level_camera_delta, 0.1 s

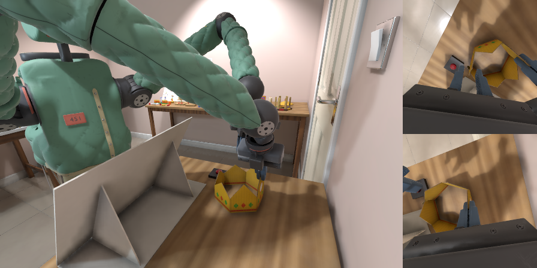R 162 313 464, 18 94 30, 85 0 -52, 1. L 122 283 579, -11 99 1, -3 0 -100, 27. Base. Camera 423, -2 35 94, 100 6 0

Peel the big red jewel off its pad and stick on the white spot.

R502493505500484500499 L495500513500501507501 B500500500
